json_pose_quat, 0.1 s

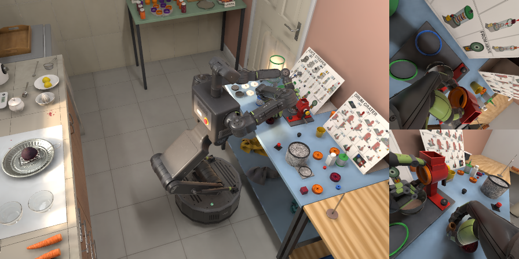R 475 -78 42, 34 5 -94, 12 -99 -1, 17, tips 15 31 125, 24 62 126, 6 64 125, -10 40 66, -22 39 60. L 616 -116 116, -21 -98 -3, -18 1 98, 50, tips 15 -15 124, 24 -79 125, 6 -80 125, -10 -43 56, -22 -42 51. Base. Camera -804 -1212 1569, 34 60 -72, 87 -49 0
{"right": {"position": [0.475, -0.078, 0.042], "rotation": [0.014, -0.983, -0.060, -0.172], "gripper": 0.017, "thumb": [0.015, 0.031, 0.125], "index": [0.024, 0.062, 0.126], "middle": [0.006, 0.064, 0.125], "ring": [-0.010, 0.040, 0.066], "little": [-0.022, 0.039, 0.060]}, "left": {"position": [0.616, -0.116, 0.116], "rotation": [0.698, 0.703, -0.139, -0.012], "gripper": 0.050, "thumb": [0.015, -0.015, 0.124], "index": [0.024, -0.079, 0.125], "middle": [0.006, -0.080, 0.125], "ring": [-0.010, -0.043, 0.056], "little": [-0.022, -0.042, 0.051]}, "base": [0.000, 0.000, 0.000]}

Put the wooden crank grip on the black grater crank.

{"right": {"gripper": 0.002, "thumb": [0.016, 0.041, 0.122], "index": [0.023, 0.060, 0.125], "middle": [0.006, 0.060, 0.124], "ring": [-0.010, 0.040, 0.064], "little": [-0.021, 0.039, 0.058]}, "left": {"rotation": [0.698, 0.702, -0.139, -0.012], "gripper": 0.034, "thumb": [0.018, -0.051, 0.114], "index": [0.022, -0.060, 0.122], "middle": [0.006, -0.061, 0.120], "little": [-0.021, -0.042, 0.051]}}
